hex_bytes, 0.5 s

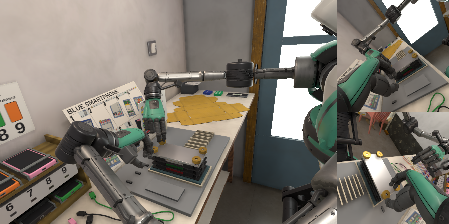R -60 363 653, -1 100 -1, 9 -1 -100, 35, tips 15 21 124, 24 71 125, 6 72 125, -10 40 66, -21 39 60. L -97 327 461, 16 94 31, -46 35 -82, 17, tips 15 -31 125, 23 -63 125, 6 -63 125, -10 -41 66, -21 -39 59. Base. Camera 494, -3 38 92, 100 9 0

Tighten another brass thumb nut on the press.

81A7D591080680A74BA0B800800800800800800800800800800800800800800800800800800800800800D27800800800800800800800800800800800800800800800800800800
